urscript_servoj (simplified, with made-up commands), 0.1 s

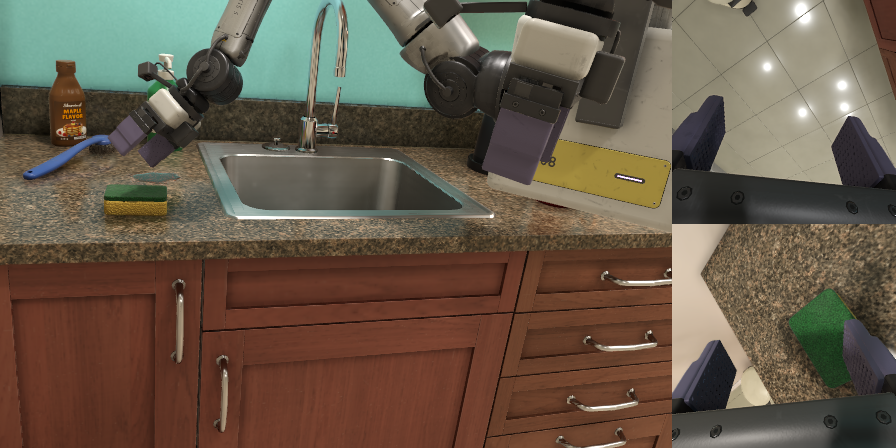R joints -12 136 -42 120 18 -26 -4, 371 -643 1074, 51 -49 -71, -86 -32 -40, 94. L joints 109 18 -88 84 -72 91 -16, 538 9 1234, 3 -14 -99, -99 -10 -2, 94. Torso joints 370. Base. Camera 1067 137 1342, -82 -46 -34, -52 85 10
right: servoj([-0.2098, 2.3760, -0.7328, 2.0917, 0.3097, -0.4504, -0.0751])
right: rq_move(0)
left: servoj([1.8956, 0.3089, -1.5391, 1.4719, -1.2505, 1.5892, -0.2743])
left: rq_move(0)
set_torso([0.370])
set_base([0.000, 0.000, 0.0000])

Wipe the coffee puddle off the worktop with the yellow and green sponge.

right: servoj([-0.2461, 2.3931, -0.7649, 2.0865, 0.1849, -0.4037, -0.2380])
left: servoj([1.8965, 0.3088, -1.5386, 1.4716, -1.2500, 1.5898, -0.2745])
set_base([0.000, 0.000, 0.0002])
